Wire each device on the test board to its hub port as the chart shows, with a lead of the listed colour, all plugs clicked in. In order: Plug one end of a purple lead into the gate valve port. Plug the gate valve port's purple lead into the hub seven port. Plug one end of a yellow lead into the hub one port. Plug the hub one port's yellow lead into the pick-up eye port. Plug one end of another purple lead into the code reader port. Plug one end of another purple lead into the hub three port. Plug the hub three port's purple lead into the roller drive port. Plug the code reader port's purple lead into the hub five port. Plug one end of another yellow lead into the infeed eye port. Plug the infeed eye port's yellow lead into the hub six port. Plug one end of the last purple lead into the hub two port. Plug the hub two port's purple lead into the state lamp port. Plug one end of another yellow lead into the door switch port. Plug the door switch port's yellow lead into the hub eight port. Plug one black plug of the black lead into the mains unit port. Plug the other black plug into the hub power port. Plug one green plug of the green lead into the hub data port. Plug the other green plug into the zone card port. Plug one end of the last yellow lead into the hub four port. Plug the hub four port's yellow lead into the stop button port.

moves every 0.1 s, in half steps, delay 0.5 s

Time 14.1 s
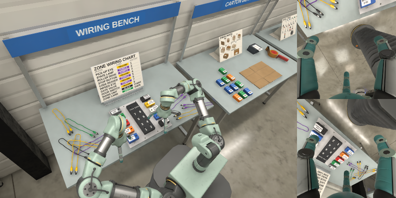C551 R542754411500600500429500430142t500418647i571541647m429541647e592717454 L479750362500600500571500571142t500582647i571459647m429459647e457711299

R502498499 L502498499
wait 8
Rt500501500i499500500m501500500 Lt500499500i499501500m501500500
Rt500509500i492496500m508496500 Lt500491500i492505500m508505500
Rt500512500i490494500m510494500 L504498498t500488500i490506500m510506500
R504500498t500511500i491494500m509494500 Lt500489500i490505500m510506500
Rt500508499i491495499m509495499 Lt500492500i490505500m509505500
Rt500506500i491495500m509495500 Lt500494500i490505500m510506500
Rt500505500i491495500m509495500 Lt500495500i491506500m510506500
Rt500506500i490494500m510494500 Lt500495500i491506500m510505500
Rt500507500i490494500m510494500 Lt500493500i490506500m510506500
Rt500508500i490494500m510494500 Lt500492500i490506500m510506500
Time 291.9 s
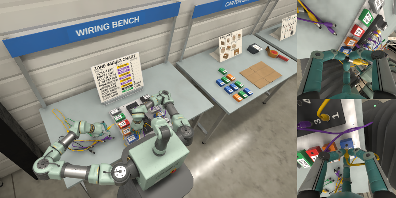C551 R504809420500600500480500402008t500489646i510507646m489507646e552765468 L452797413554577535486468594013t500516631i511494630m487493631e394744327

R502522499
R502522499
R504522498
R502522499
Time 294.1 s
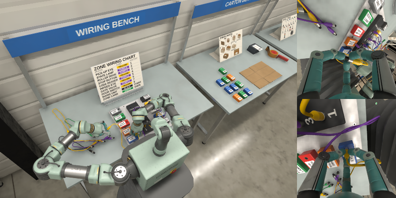C551 R504817420499600499480498402008t500489646i510507645m489507646e555772467 L452797413554577535486468594013t500516631i511494631m487493631e394744328

Rt500499498i498499497m502498497
Rt500491500i507503500m494503500
Rt500491501i508504502m493504501
Rt500491501i508504502m493504501
Rt500497501i504502501m496502501 Lt500492495i499501500m509510491
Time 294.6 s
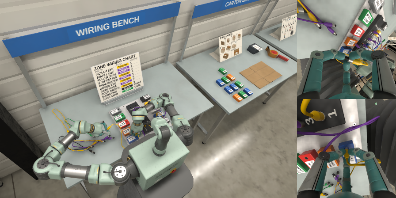C551 R504817420499600499480498402008t500489646i510507646m489507646e554772467 L452797413554577535486468594013t500516631i511494631m487493631e394743327

R504498498i501501500m499500500 Lt500494497i501500501m507508493
Rt500501500i499500500 Lt500494496
Lt500493495i500501500
hold
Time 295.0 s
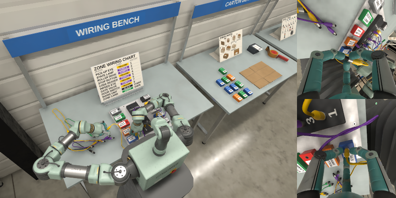C551 R504816420499600499480499402025t500479647i518510647m483510646e554771468 L452797413554577535486468594013t500516631i511494631m487493631e394743327

hold
hold
hold
R502494499
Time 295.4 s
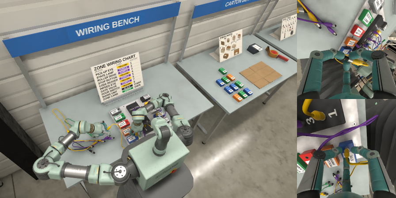C551 R504816420499600499480498402027t500479647i519511647m481510646e554771468 L452797413554577535486468594014t500516631i512493632m487493631e394743327

R502482499
R502468499
R504450498
R504436498
R504420500
R502410499498496501500
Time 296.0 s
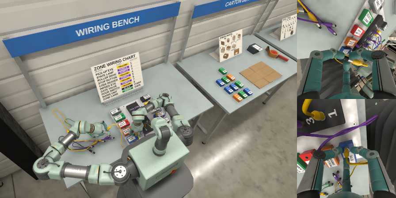C551 R504815420499600499480498402026t500479647i518511647m482510646e554771468 L452797413554577535486468594014t500516631i512494632m487493631e394743327

R494408500496484506500 Lt500493496i498501499m507509493
R484412502495468513500t500496500i503502500m497502500
R467426505493442525500
R456440508490418534500
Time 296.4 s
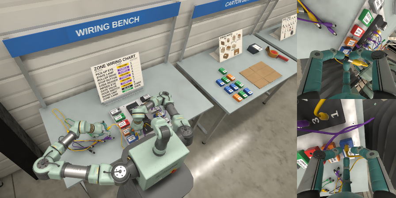C551 R504809420499600499480498402026t500479647i518511647m482510646e553767468 L452797413554577535486468594014t500516631i512494632m487493631e394743327

R443452509492400544500
R438458508495392552500
R435460510502390558500
R435462510508392562500e531530502
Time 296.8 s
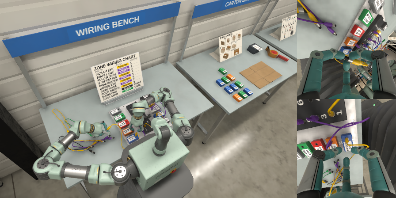C551 R502794420494600496493495400031t500476647i520512647m480512646e552756470 L452797413554577535486468594014t500516631i512494632m487493631e394743327

R435462510514394566500
R435462510518396570500
R435462510524400573500
R433464511530404577500
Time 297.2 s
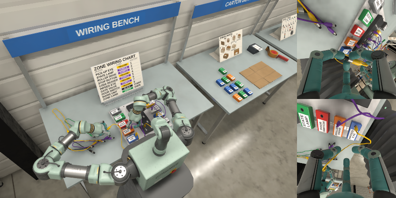C551 R493788421478596486540495408033t500475647i521512647m479512646e556756471 L452797413554577535486468594014t500516631i512494632m487493631e394743327

R434466508536408581500
R434474503541414583500
R439490495543420584500
R447504487544428581500
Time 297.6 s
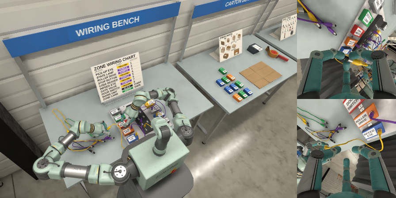C551 R482782422458587473580521444033t500475647i521512647m479512646e560760471 L452797413554577535486468594014t500516631i512494632m487493631e394743327

R459514485537444569500 Li498501498
R472514485528462551500
R485510489517478530500
R494504492509490516500
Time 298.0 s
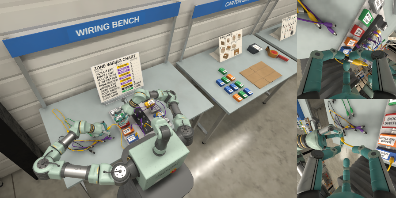C551 R470777423439569461576565498033t500475647i521513647m479512646e563768470 L452797413554577535486468594014t500516631i512494632m487493631e394743327

hold
hold
hold
hold
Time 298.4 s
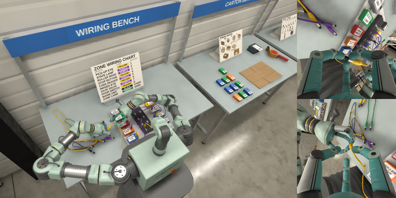C551 R464779421431556455550582526033t500475647i521513647m479512646e564775468 L452797413554577535486468594014t500516631i512494631m487493631e394743327

R501500497
R497506497499500498500
R487518490501498497500
R477528486502498495500
R473538481502498495500
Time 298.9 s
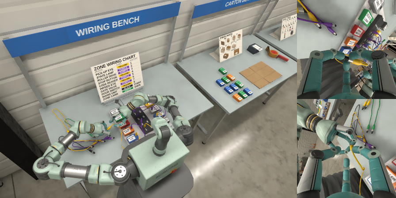C551 R463779420430554454546584529033t500475647i521513647m479512646e564777468 L452797413554577535486468594013t500516631i512494631m487493631e394743327

R473542481
R478542483501500497500
R486536488
R492528492
R498518494
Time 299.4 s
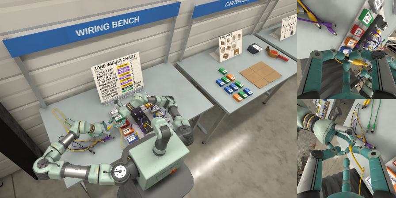C551 R461782419431556454547583530033t500475647i521513647m479512646e561778467 L452797413554577535486468594013t500516631i512494631m487493631e394743327

hold
R501504497
R502500499
Rt500504500i496497500m503498500
